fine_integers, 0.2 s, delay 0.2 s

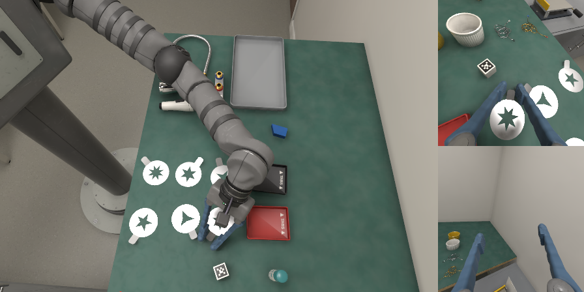R 396 -538 440, 98 -17 -7, -13 -90 41, 124. L 662 -57 20, -5 -64 -77, -100 7 0, 22. Camera 714 -104 716, -21 37 -91, 87 49 0
39552,-53804,44013,20298,2504,18241,12400,66167,-5742,2005,17430,-18728,6340,2162

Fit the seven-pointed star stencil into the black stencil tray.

39552,-53803,44013,20298,2504,18241,12400,66268,-5519,3214,17519,-18662,6374,1077
